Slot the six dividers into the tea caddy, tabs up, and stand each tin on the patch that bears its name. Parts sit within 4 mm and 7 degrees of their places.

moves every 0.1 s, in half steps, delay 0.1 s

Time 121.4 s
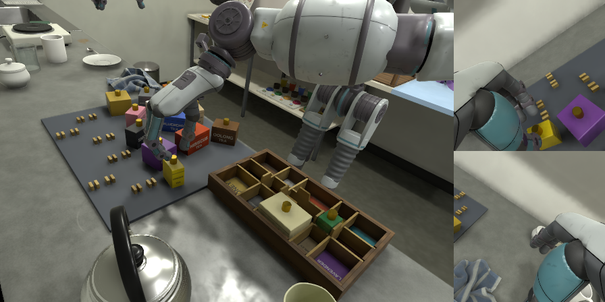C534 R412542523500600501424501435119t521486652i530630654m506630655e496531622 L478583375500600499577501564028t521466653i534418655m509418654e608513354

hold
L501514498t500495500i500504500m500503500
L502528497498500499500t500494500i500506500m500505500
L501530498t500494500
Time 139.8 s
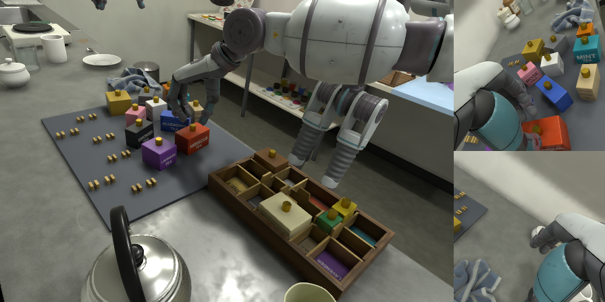C534 R412542523500600501424501435119t521486652i530630654m506630655e496531622 L485582410499600500594501466027t521466653i534419655m509418654e612513353

hold
hold
L501514498t500498500i500502500m500501500
L501526498502500501500t500495500i500505500m500504500
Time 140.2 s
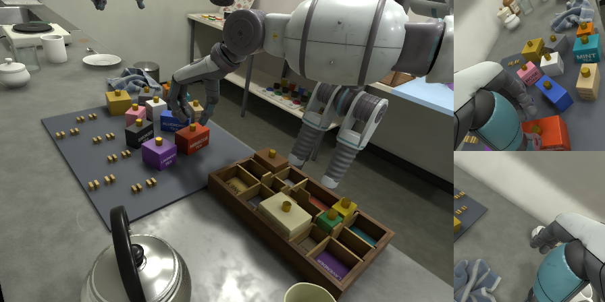C534 R412542523500600501424501435119t521486652i530630654m506630655e496531622 L485583410499600500594501466027t521466653i534419655m509418654e612513353

L501528498
L500520500t500495500i500505500m500504500
Lt500496500i500505500m500504500
L500504500t500496500i500505500m500504500
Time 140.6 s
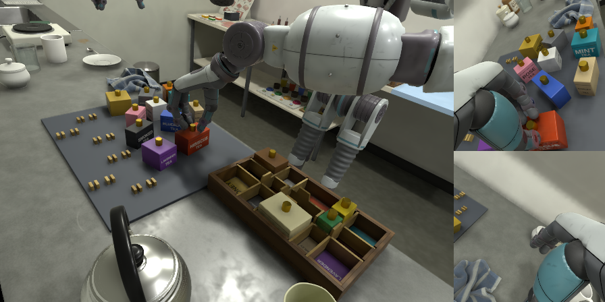C534 R412542523500600501424501435119t521486652i530630654m506630655e496531622 L485588410499600500594501466017t521461653i534424655m509423654e613516354

Lt500496500i500505500m500504500
Lt500496500i500505500m500504500
Lt500495500i500501500m500504501
Lt500500499m500505500
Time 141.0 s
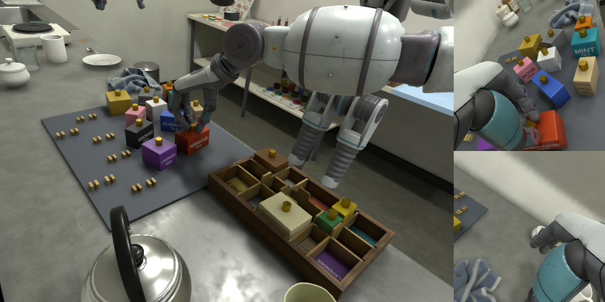C534 R412542523500600501424501435119t521486652i530630654m506630655e496531622 L485588410499600500594501466009t521457654i534429655m509427654e613516354

Lt500497499i499503499m500501499
Lt500494498i499506498m499501498
Lt501492498
L500500500t501491498m499502499
L500496500
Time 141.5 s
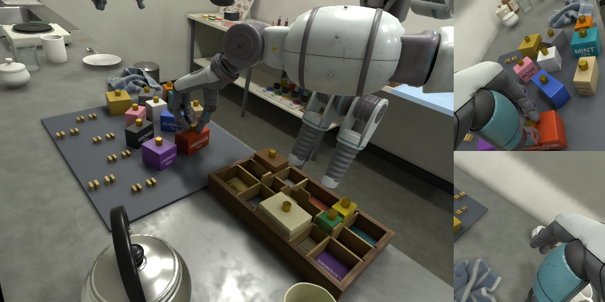C534 R412542523500600501424501435119t521486652i530630654m506630655e496531622 L485588410499600500594501466008t521457653i534430655m509428654e613516354

L500490500
L500470500i499505499m500503499
L500450500
L501432498i499506498e501462491
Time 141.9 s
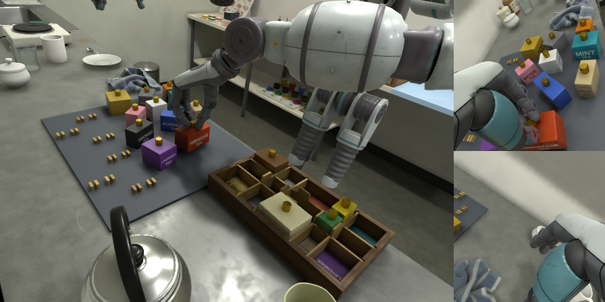C534 R412542523500600501424501435119t521486652i530630654m506630655e496531622 L485584410498600500594502466007t521456653i534429655m509428654e613515353

L508428496500498500500t501491498e505458489
L522438486500490500500
L536452474501478498500t501491497
L554468463501470498500
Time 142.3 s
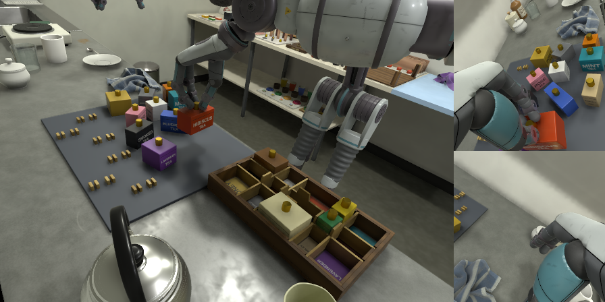C534 R412542523500600501424501435119t521486652i530630654m506630655e496531622 L488571408498600500596502470006t521456653i534430655m509428654e616508351

L566480454500464500500
L570492452500462500500e578492485
L569496453500462500500
L565498456500462497500
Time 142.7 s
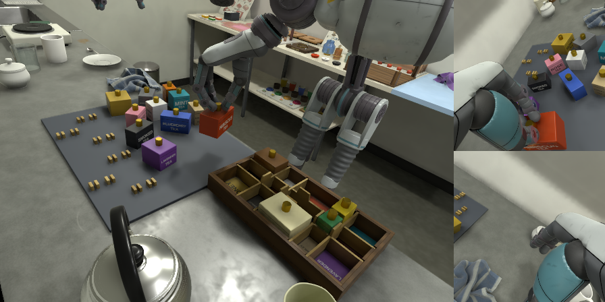C534 R412542523500600501424500435119t521486652i530630654m506630655e496531622 L502567399498600500600502496006t521456653i534430655m509428654e630506348

L563504457500460497500
L561500458498460499500
L561500458498462499500e557496497
L559500459498462499500e551494498
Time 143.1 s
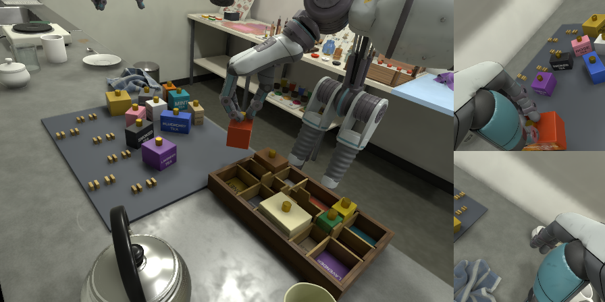C534 R412542523500600501424501435119t521486652i530630654m506630655e496531622 L515567390499600500597502525006t521456653i534430655m509428654e645507346

L559500459501462498500e550496499
L561500458501462498500e550498502
L561500458498462499500e548496503
L562500456498462499500
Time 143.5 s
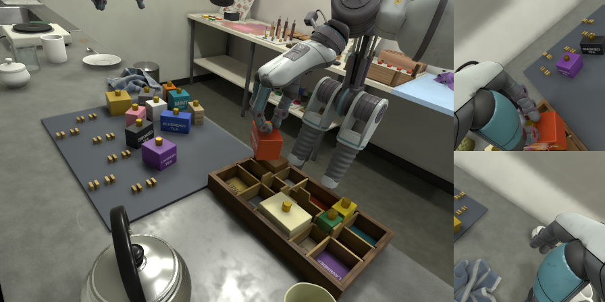C534 R412542523500600501424500435119t521486652i530630654m506630655e496531622 L528567381499600500586501551006t521456653i534430655m509428654e656506347

L565504456500462497500
L567502455500462497500
L569504453500462497500
L569512453498462499500e549494508
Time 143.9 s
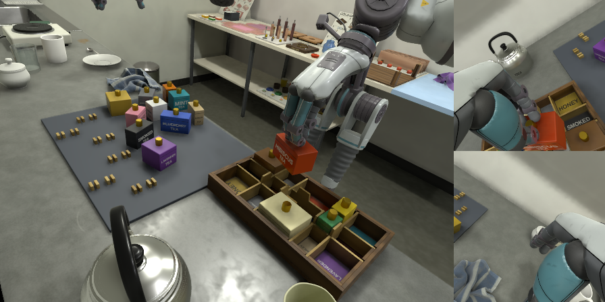C534 R412542523500600501424500435119t521486652i530630654m506630655e496531622 L542567372499600500569501573006t521456653i534430655m509428654e667505348

L562522456498466499500e546494509
L544526470500478497500
L523524485501490498500
L509522494
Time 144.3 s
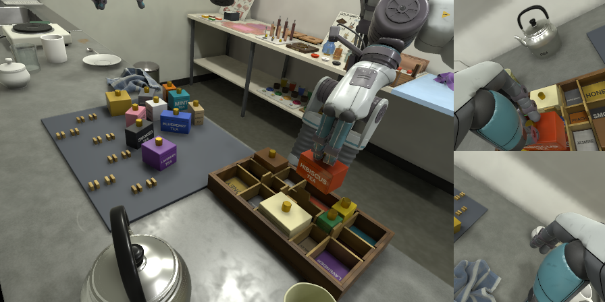C534 R412542523500600501424500435119t521486652i530630654m506630655e496531622 L554571365500600499552501585006t521456653i534430655m509428654e677504350

L502516497
L500508500498500499500
hold
Lt502492498i498507498
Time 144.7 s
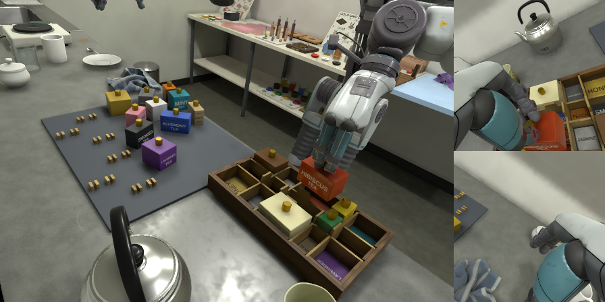C534 R412542523500600501424501435119t521486652i530630654m506630655e496531622 L555574364500600499552501586006t521456653i534430655m509428654e678506350

hold
L498500499500498500500
L501502498499492502500
L501504498498488503500
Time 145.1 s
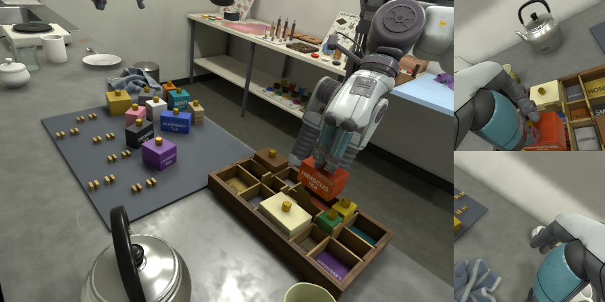C534 R412542523500600501424501435119t521486652i530630654m506630655e496531622 L554574364500600499551501586006t521456653i534430655m509429654e678506350

L503512500498492503500
L500522500
L500530500
L500534500
